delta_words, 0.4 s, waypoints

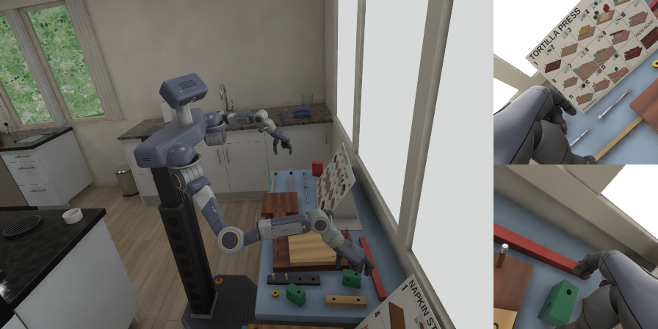R 276 810 727, 0 100 0, 94 0 -35, 78, tips 15 0 124, 24 94 126, 7 93 126, -10 40 66, -21 39 60. L 124 643 1437, 0 100 0, -95 0 32, 43, tips 15 -7 125, 15 -87 125, 6 -43 74, -10 -40 66, -22 -39 59. Base. Camera 887, -6 43 90, 99 13 0

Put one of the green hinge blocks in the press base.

R left 1 down 12 near 1 close 1t500502500i500498500m500498500r500501500l500500500 L right 0 close 1t501500500i500500500m500500500r500500500l500500500 B500500500
